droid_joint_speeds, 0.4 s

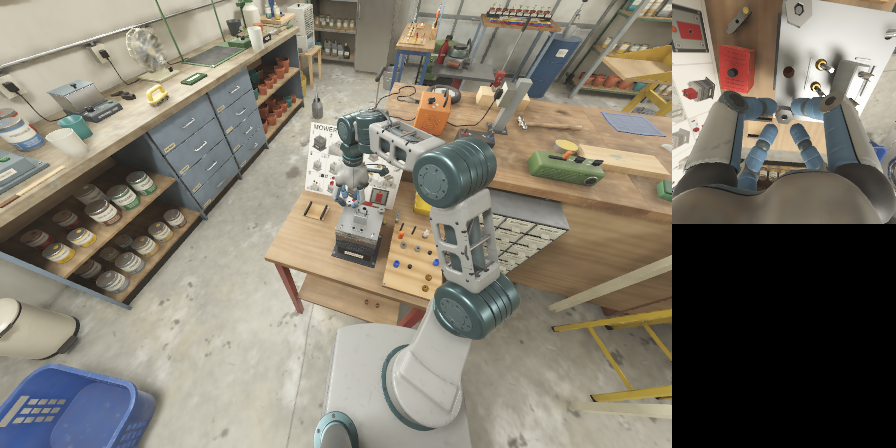R joints 27 -68 31 77 -1 72 -92, 549 214 184, 0 0 -100, -68 74 0, 32, tips 0 -25 157, 25 0 158, 0 25 157, -25 0 157. Torso joints 581. Base. Camera 13 175 749, 60 10 -80, 16 -99 0

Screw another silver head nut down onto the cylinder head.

[0.10, -0.12, 0.07, -0.04, 0.03, -0.04, -1.78, 0.84, 0.000, 0.012, 0.000, -0.014, 0.000, 0.000, 0.000, -0.014, 0.000, 0.010, 0.000, 0.000, -0.001, 0.000, 0.000, 0.000]
